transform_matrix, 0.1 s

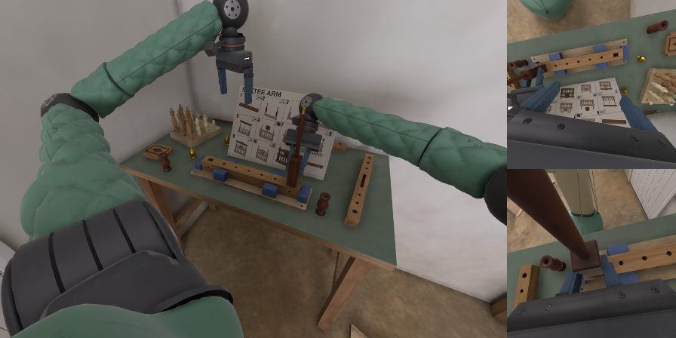R 571 378 115, -62 -26 -74, -39 92 0, 34. L 508 589 315, 0 0 -100, 0 100 0, 110. Base. Camera 118 73 532, 53 58 -62, 74 -67 0
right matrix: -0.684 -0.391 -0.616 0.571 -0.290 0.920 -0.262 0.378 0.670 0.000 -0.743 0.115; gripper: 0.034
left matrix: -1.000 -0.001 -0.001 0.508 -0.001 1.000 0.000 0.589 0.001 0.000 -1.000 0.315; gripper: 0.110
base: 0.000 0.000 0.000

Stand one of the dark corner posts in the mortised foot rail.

right matrix: -0.683 -0.391 -0.617 0.571 -0.290 0.920 -0.262 0.378 0.670 0.000 -0.742 0.114; gripper: 0.046
left matrix: -1.000 0.000 -0.001 0.508 0.000 1.000 0.000 0.589 0.001 0.000 -1.000 0.315
